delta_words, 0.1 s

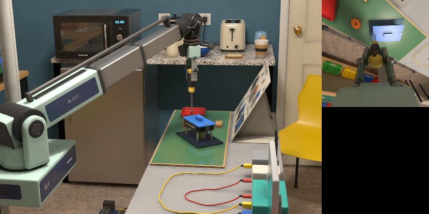R 117 513 2177, 1 100 -1, 41 -1 -91, 32. Base. Camera 779, -1 28 96, 100 2 0

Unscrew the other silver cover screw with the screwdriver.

R up 4 cw 1 close 32 B500500500
